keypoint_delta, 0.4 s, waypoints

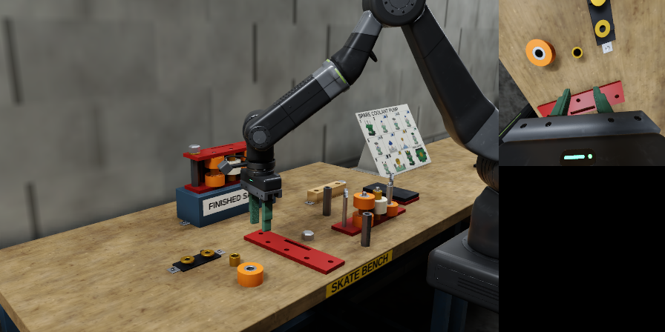R 23 414 1013, 0 100 0, -49 0 87, 43. Base. Camera 504, 0 26 96, 100 1 0

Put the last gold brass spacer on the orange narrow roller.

R441528460499501500499501500 B500500500
